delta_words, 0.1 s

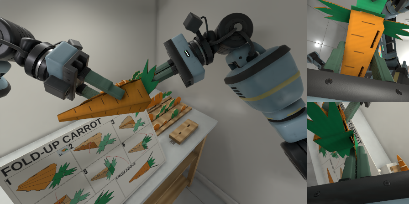R -13 172 324, -87 47 -13, -39 -52 76, 1. L -83 177 253, 84 54 -8, 47 -79 -40, 44. Base. Camera 1350, 0 59 81, 100 0 0

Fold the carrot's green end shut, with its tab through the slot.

R left 4 up 2 away 4 tipaway 3 ccw 8 tipright 4 close 1 L right 0 tipaway 0 close 9 B500500500
